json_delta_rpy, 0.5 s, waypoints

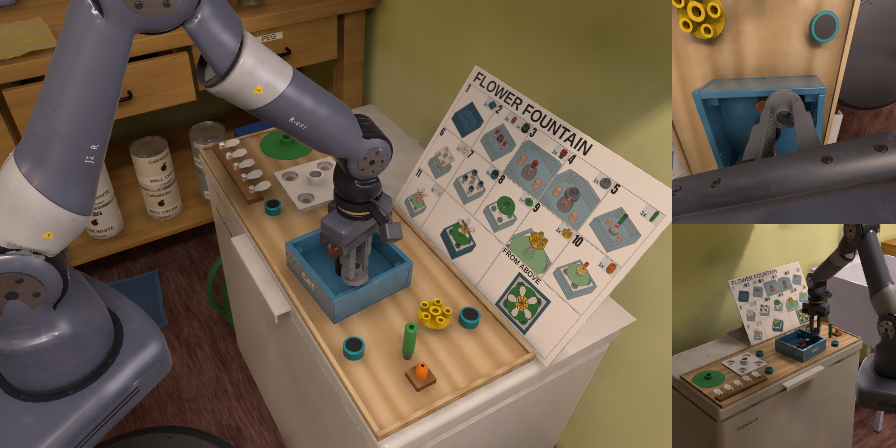R 416 -252 105, -1 0 -100, -99 17 1, 21. Base. Camera -121 -560 746, 63 40 -67, 54 -84 0

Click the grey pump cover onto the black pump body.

{"arm": {"position": {"x": 51.7, "y": 43.4, "z": -18.6}, "rotation": {"roll": 0.1, "pitch": -0.3, "yaw": 0.0}, "grip": 0.13}, "base": {"forward": 0.1, "left": 0.1, "turn_left": 0.0}}
